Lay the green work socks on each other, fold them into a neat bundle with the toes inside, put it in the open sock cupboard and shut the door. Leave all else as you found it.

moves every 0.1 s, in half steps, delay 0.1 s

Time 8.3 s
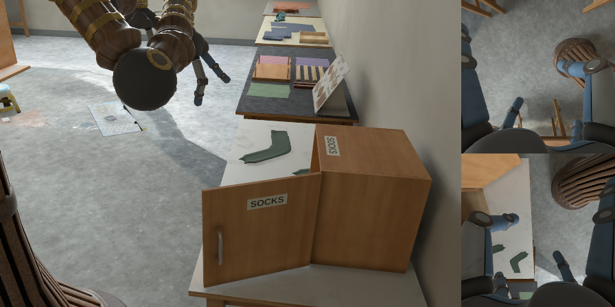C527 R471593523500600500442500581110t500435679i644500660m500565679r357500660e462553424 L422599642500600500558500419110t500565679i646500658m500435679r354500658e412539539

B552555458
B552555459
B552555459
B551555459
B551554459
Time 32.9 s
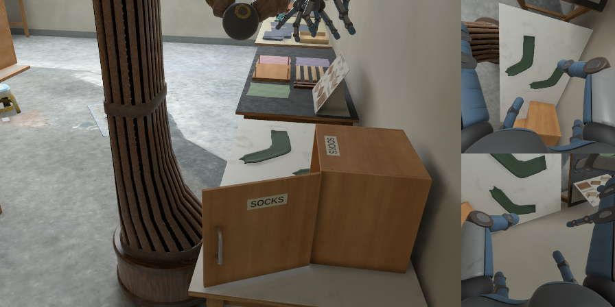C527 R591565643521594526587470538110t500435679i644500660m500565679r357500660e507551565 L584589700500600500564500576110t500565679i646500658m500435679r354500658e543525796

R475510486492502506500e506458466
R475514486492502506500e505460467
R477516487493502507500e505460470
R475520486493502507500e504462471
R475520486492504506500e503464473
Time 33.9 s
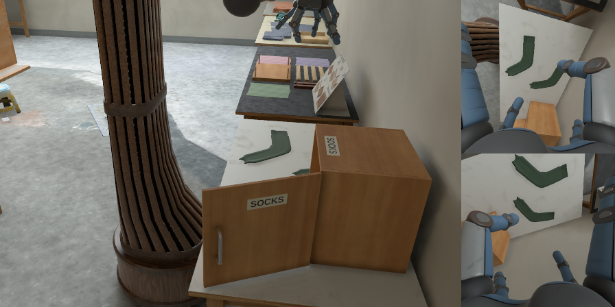C527 R578575634511599511592486536110t500435679i644500660m500565679r357500660e507531548 L584588700500600500564500576110t500565679i646500658m500435679r354500658e543525796

R475522483495504506500e499472483
R475520483495504506500e499476486
R475520483495504506500e499480489
R478518483495504506500e499480489
R478516483496504504500e499478489
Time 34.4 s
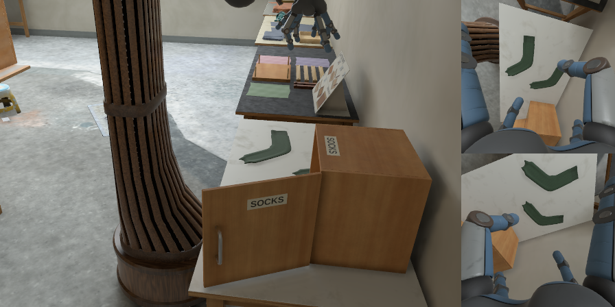C527 R571582629506600505594493532110t500435679i644500660m500565679r357500660e505523542 L584588700500600500564500576110t500565679i646500658m500435679r354500658e543525796

R479516484496504504500e498484490
R481514486496504504500e500484492
R482512487497504503500e501486496
R484510488497504503500e500488494
R485508490497502503500e501490496
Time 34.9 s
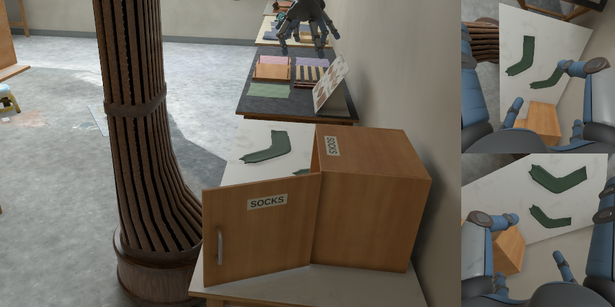C527 R567586625502600502596497529110t500435679i644500660m500565679r357500660e504520539 L584588700500600500564500576110t500565679i646500658m500435679r354500658e543525796

R488506492497502503500e503492497
R490504494e501494499
R493504496e503492500
R494502498e503496503
hold
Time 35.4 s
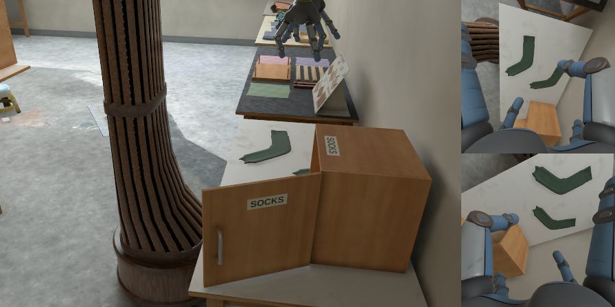C527 R564588622501600500596499528110t500435679i644500660m500565679r357500660e503517537 L584588700500600500564500576110t500565679i646500658m500435679r354500658e544525796

hold
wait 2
R496498502
R493498499
hold
hold
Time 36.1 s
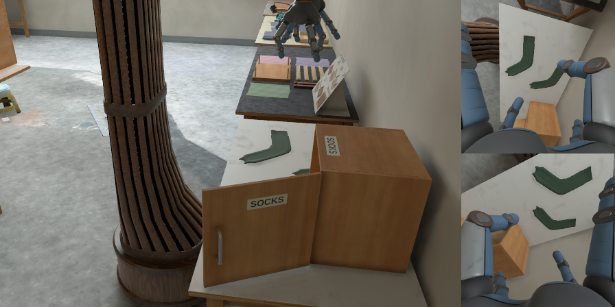C527 R564588622501600500596499528110t500435679i644500660m500565679r357500660e502517537 L584589700500600500564500576110t500565679i646500658m500435679r354500658e543525796

hold
R499500501
R499504501 L499502501
R497510500e507512504 L499510501e504510496
R497516500e507520504 L497518500e504520496
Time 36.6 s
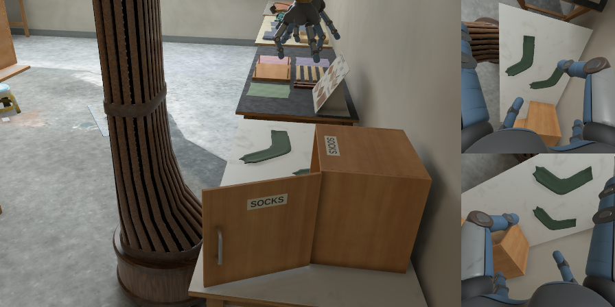C527 R564590622500600500596500528110t500435679i644500660m500565679r357500660e502518537 L584590700500600500564500576110t500565679i646500658m500435679r354500658e544525796

R499522501e507526504 L497524500e504526496
R499528501e506530505 L497528500e501530496
R496536502e504538504 L496536502e501538496
R496542502e504544504 L496542502e501542496
R497548500e503548505 L497548500e501546496
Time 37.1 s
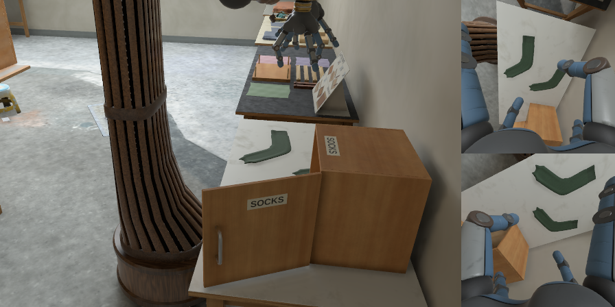C527 R564598622500600500596500528110t500435679i644500660m500565679r357500660e502525537 L584598700500600500564500576110t500565679i646500658m500435679r354500658e544532796

R497548500e503546505 L499548501e501546496
R497544500e504544504 L499544501e501544496
R497540500e504542504 L497540500e503542497
R497540500e504544504 L497540500e504542496
R497540500e506546505 L497540500e504544496
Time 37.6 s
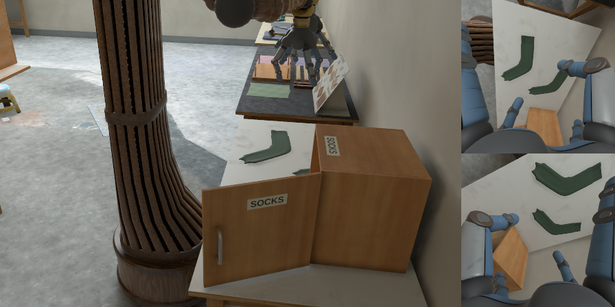C527 R564612622500600500596500528110t500435679i644500660m500565679r357500660e502540537 L584612700500600500564500576110t500565679i646500658m500435679r354500658e543547796

R499544501e506546505 L497544500e501546496
R497542503e506544505 L496542502e501542496
R496538502e504540504 L497538503e503540497
R497538500e504542504 L499538501e503540497
R497542500e504544504 L497542500e502542494
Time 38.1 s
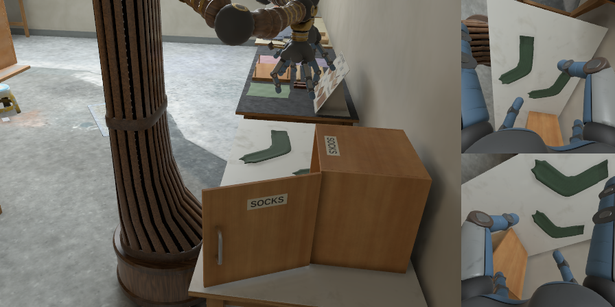C527 R564624622500600500596500528110t500435679i644500660m500565679r357500660e502552537 L584624700500600500564500576110t500565679i646500658m500435679r354500658e543559796

R497540500e506542505 L497540500e502542494
R499538501e506540505 L499538501e503540497
R499536501e506540505 L499536501e503540497
R497540500e504542504 L497540500e501542496
R497540500e504542504 L497540500e501542496
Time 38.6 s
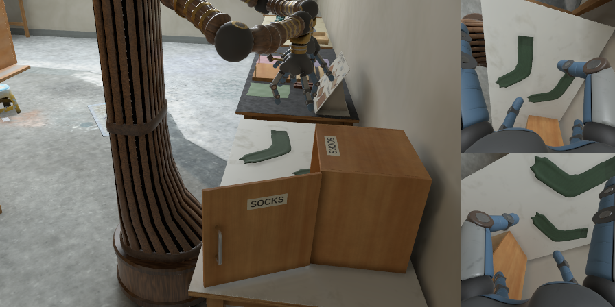C527 R564635622500600500596500528110t500435679i644500660m500565679r357500660e502563537 L584635700500600500564500576110t500565679i646500658m500435679r354500658e543570796

R497538500e504542504 L497538500e503540497
R497540500e504544504 L499540501e503542497
R497542500e504546504 L497544500e501544496
R499540501e506542505 L497540500e501542496
R499536501e506538505 L499536501e503538497
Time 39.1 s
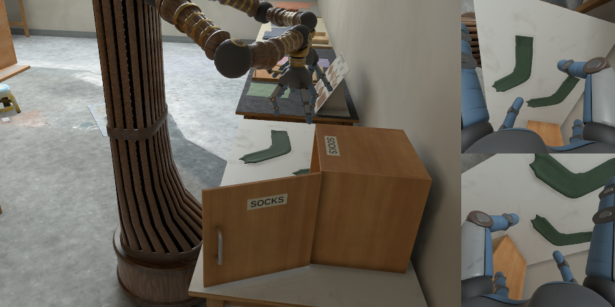C527 R564646622500600500596500528110t500435679i644500660m500565679r357500660e502574537 L584647700500600500564500576110t500565679i646500658m500435679r354500658e543582796

R496538502e504540504 L499538501e503540497
R496540502e504544504 L496540502e503542497
R497544500e504546504 L497542500e501544496
R499542501e504544504 L499542501e501542496
R499538501e504540504 L497538500e501540496
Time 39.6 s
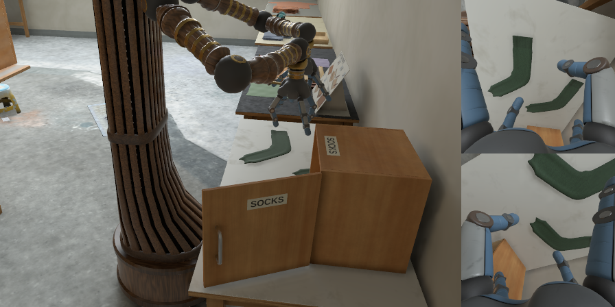C527 R564657622500600500596500528110t500435679i644500660m500565679r357500660e502584537 L584657700500600500564500576110t500565679i646500658m500435679r354500658e543591796

R497534500e504538504 L497536500e503538497
R497536500e504540504 L497536500e503540497
R497540500e504542504 L499538501e503542497
R499542501e504544504 L499540501e501542496
R499540501e504542504 L499540501e501542496
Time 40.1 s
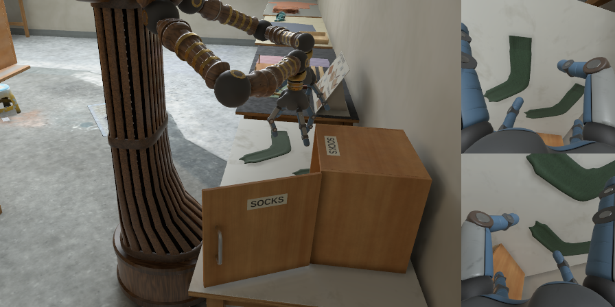C527 R564668622500600500596500528110t500435679i644500660m500565679r357500660e502594537 L584668700500600500564500576110t500565679i646500658m500435679r354500658e543602796

R497536500e504540504 L497538500e503540497
R497532500e506538502 L497534500e503538497
R497526500e506534502 L497526500e505534497
R499518501e506526502 L497518500e504524496
R499512501e504516504 L499512501e503514497
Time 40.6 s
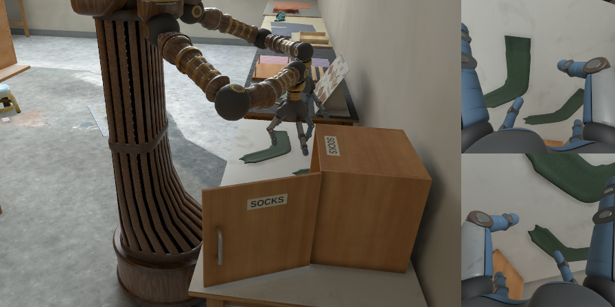C527 R564677622500600500596500528110t500435679i644500660m500565679r357500660e503606537 L584677700500600500565500576110t500565679i646500658m500435679r354500658e544613796

R497506500 L499506501
hold
hold
hold
R501502499t500501500i502500498m500498500r497500497 L508502494500498500500t500499500m500502500
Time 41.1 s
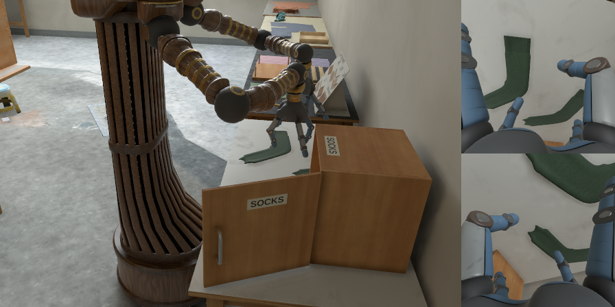C527 R564678622501600500596499528110t500435679i644500660m500565679r357500660e502607537 L584678700500600500564500576110t500565679i646500658m500435679r354500658e544614796

R505506497t500507500m500493500 L520506486t500493500m500507500
R511510494t500512500m500488500 L540510474500496500500t500488500m500512500
R516514488499500501500t500512500i503500497m500488500 L559514464500492500500t500488500m500512500
R520518486t500512500m500488500 L575518454500490500500t500488500m500512500
R523520486t500512500m500488500 L582520450500488497500t500488500m500512500
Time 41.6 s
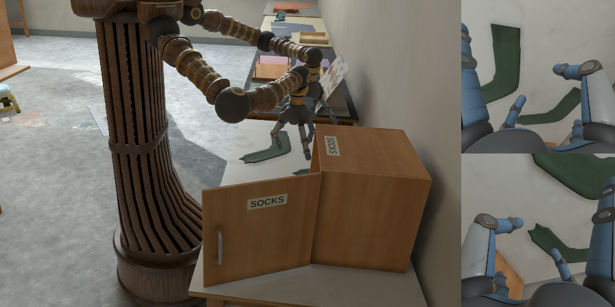C527 R567681620500600500596500528085t500448679i642500661m500553679r358500661e503607537 L594681693499600500561500579086t500553679i646500658m500447679r354500658e548614788

R523520486t500512500m500488500 L586520448500488497500t500488500m500513500e536490417
R522520485t500512500m500488500 L586520448500488497500t500488500m500513500e535486413
R522520485t500501500m500498500 L586518448498488496500t500488500m500513500e531488407
R523520486t500507497i502500498m500489496r498500498 L585518447498490496500t500497499m500505498e527488403
R522518487500500500500t500502500i504500496m500497500r496500497 L578516454500490497500t500490496i495500504m500517493r505500504e521486404
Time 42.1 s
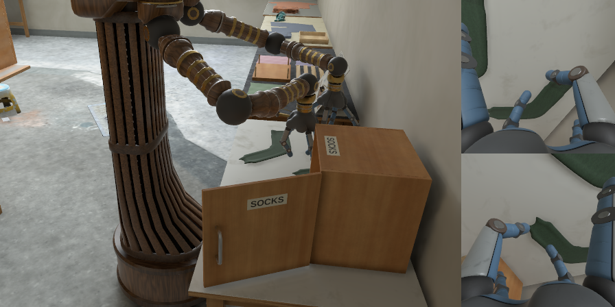C527 R574687615499600500596501528055t500463678i642500661m500538678r358500661e504609539 L620688677498600500551501586047t500533679i646500658m500467679r354500658e558610760

R518514489t500503501m500497501 L567514461498490496500t500497500i501500500m500504500r499500500e517486411
R512510492t500501502m500499502 L549510472498494496500t500493498i498500502m500510497r502500502
R505506497t500506497i503500497m500490496r500500499 L530504484500496494500t500487494i494500505m500519491r506500505
R501500501t500515493i499500500m500477489r506500505 L512500495t500502501i501500499m500498501r499500499
Rt500500501i503500497m500501501r499500499 Lt500499500i499500501m500502499r501500501
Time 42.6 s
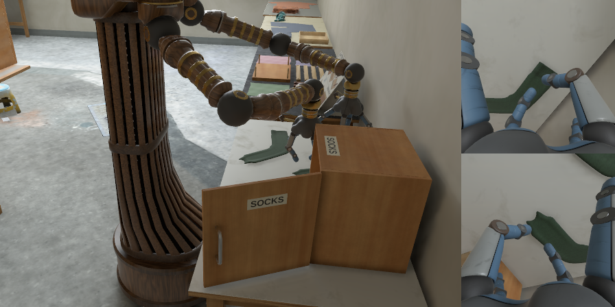C527 R578690612499600500596501528032t500473675i639500663m500524675r357500659e504610540 L632690669500600500546500589018t500522674i641500662m500484672r359500662e561608745

Ri507500494 Lt500508505i505500496m500486507r495500496
Ri511500491 L499498501500500500500
Ri508500493 L499498501
Rt500499500i502500498
R499500501 L497500503
